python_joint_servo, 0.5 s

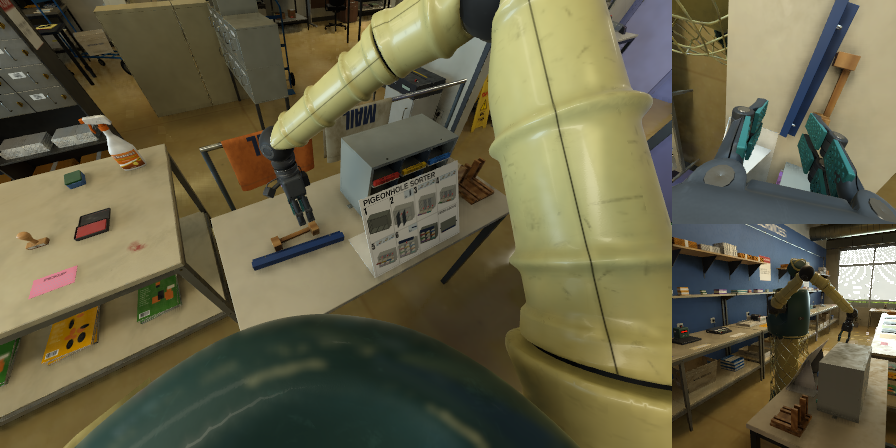R joints 125 -7 50 99 -47 -61 -49, 589 180 219, -12 -20 -97, 82 54 -21, 52. Torso joints 766. Base. Head 8 51. Camera 125 10 768, 62 8 -78, 14 -99 0
arm.servo_j([2.174, -0.117, 0.869, 1.725, -0.817, -1.071, -0.858])
arm.gripper.move(0.052)
torso.move(0.766)
base.move(0.000, 0.000, 0.000)
head.move(0.136, 0.897)

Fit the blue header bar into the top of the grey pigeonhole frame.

arm.servo_j([2.124, -0.223, 0.814, 1.774, -0.924, -0.754, -0.646])
torso.move(0.765)
head.move(0.138, 0.897)
